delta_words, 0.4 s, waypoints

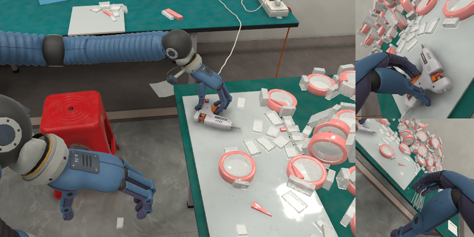R -118 479 295, -2 100 0, 98 2 22, 98, tips 15 -15 142, 23 98 142, 6 98 142, -10 99 137. L 97 712 806, 0 100 0, -98 0 20, 52, tips 13 -13 145, 23 -77 143, 6 -82 142, -11 -69 137. Camera 742, 0 69 73, 100 -1 0

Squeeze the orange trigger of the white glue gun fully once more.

R right 82 down 46 away 40 ccw 8 tipleft 1 close 26t500510500i500483500m500482500r500482500 L down 1 away 1 tipaway 0 open 21t502516498i500489499m500490500r500484500
